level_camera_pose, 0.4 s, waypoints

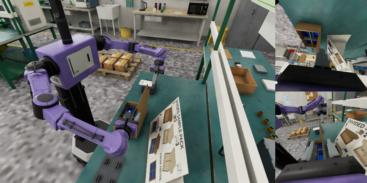R -21 544 480, 30 26 92, 95 0 -31, 40. L 111 588 817, -26 77 -59, 91 0 -41, 0. Base. Camera 820, 0 63 77, 100 0 0
R495636370530526592595500469040 L528647454474577441591500459000 B500500500

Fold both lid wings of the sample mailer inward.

R499639384530526592595500469030 L527648454474577441591500460000
